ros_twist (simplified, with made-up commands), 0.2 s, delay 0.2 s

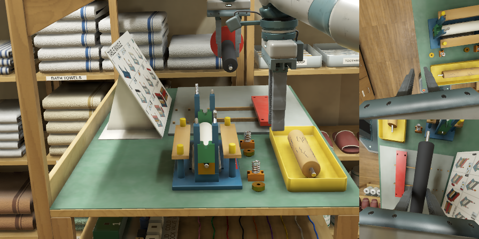R 652 -367 219, 1 -8 -100, 100 4 0, 43. L 553 232 190, 0 0 -100, 7 -100 0, 32. Base. Camera 639 1187 504, 11 -95 -31, -99 -10 -4

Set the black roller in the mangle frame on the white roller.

right_twist: {linear: {x: 0.034, y: 0.215, z: 0.012}, angular: {x: 0.05, y: 0.00, z: 0.03}}
right_gripper: {position: 0.033}
left_twist: {linear: {x: 0.000, y: 0.000, z: 0.000}, angular: {x: 0.00, y: 0.00, z: 0.00}}
left_gripper: {position: 0.032}
cmd_vel: {linear: {x: 0.000, y: 0.000}, angular: {z: 0.00}}
